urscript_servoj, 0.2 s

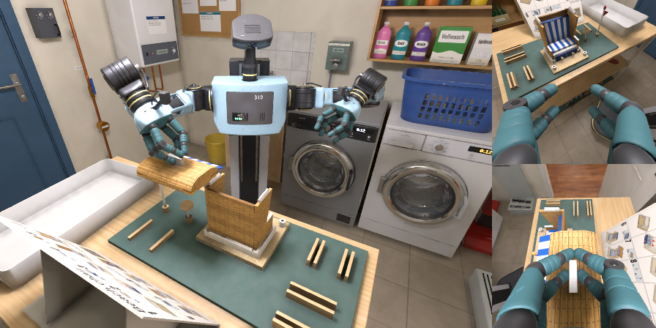R joints 90 28 -41 55 -97 97 -124, 640 -180 301, 32 56 -77, 87 -50 0, 0, tips 19 -6 130, 19 7 130, -19 11 131, -19 -14 131. L joints 105 96 -79 124 -52 70 -121, 402 249 253, 35 -66 -67, -88 -47 0, 46, tips 19 31 131, 19 -31 131, -19 -31 131, -19 31 131. Torso joints 636. Base. Camera 1202 -14 600, -87 0 -50, 0 100 0
servoj([1.5709, 0.4809, -0.7119, 0.9568, -1.6859, 1.6900, -2.1619]) # right
rq_move(255) # right
set_thumb([0.019, -0.006, 0.130]) # right
set_index([0.019, 0.007, 0.130]) # right
set_middle([-0.019, 0.011, 0.131]) # right
set_ring([-0.019, -0.014, 0.131]) # right
servoj([1.8406, 1.6734, -1.3858, 2.1606, -0.9040, 1.2298, -2.1108]) # left
rq_move(151) # left
set_thumb([0.019, 0.031, 0.131]) # left
set_index([0.019, -0.031, 0.131]) # left
set_middle([-0.019, -0.031, 0.131]) # left
set_ring([-0.019, 0.031, 0.131]) # left
set_torso([0.636])
set_base([0.000, 0.000, 0.0000])

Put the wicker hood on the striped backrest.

servoj([1.5687, 0.3623, -0.7198, 0.9942, -1.7423, 1.6449, -2.0410]) # right
set_thumb([0.019, -0.005, 0.130]) # right
set_index([0.019, 0.004, 0.129]) # right
set_middle([-0.019, 0.005, 0.129]) # right
set_ring([-0.019, -0.008, 0.129]) # right
servoj([1.8394, 1.6761, -1.3875, 2.1627, -0.9036, 1.2272, -2.1135]) # left
set_thumb([0.019, 0.030, 0.131]) # left
set_index([0.019, -0.030, 0.131]) # left
set_middle([-0.019, -0.030, 0.131]) # left
set_ring([-0.019, 0.030, 0.131]) # left
set_torso([0.637])
set_base([0.000, 0.000, 0.0003])
